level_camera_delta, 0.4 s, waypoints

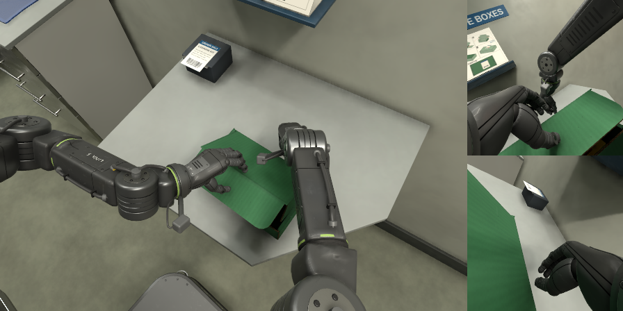R 73 660 355, 0 100 0, -3 0 100, 8, tips 13 29 104, 17 49 105, 4 50 105, -10 51 102, -23 52 92. L -46 562 239, 47 88 8, -64 40 -66, 40, tips 12 -13 105, 18 -66 105, 3 -66 105, -11 -66 102, -23 -68 92. Base. Camera 751, -7 89 46, 100 8 0

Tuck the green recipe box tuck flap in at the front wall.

R495515499501499500501t500500500i500500500m500500500r500500500l500500500 L515532518500500500491t499501500i500499500m500500500r500500500l500500500 B500500500
